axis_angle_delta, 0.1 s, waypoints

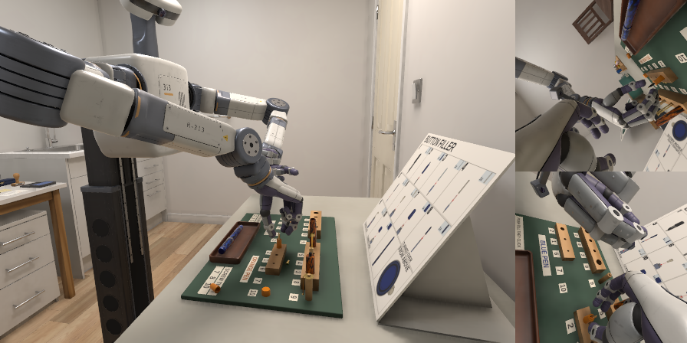R 470 -202 867, 0 0 -100, 71 71 0, 22, tips 15 28 124, 24 65 125, 6 66 125, -10 40 66, -22 39 59. L 477 -120 980, 77 -64 0, 64 77 0, 30, tips 15 -24 124, 24 -69 126, 6 -69 125, -10 -40 66, -22 -39 60. Base. Camera 570 -825 1121, -22 96 -18, 97 22 -3

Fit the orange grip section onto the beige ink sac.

right position: -0.1 0.1 -0.7; gripper: 2.1; thumb: 0.0 0.0 0.0; index: 0.0 0.0 0.0; middle: -0.1 0.0 0.0; ring: 0.0 0.0 0.0; little: 0.1 0.0 0.0
left position: 0.0 -0.1 0.0; rotation: 0.03 0.84 -0.54 0.8; gripper: 3.1; thumb: 0.0 0.0 0.0; index: 0.0 0.0 0.0; ring: 0.0 0.1 0.0; little: 0.0 0.0 0.0
base: 0.0 0.0 0.0
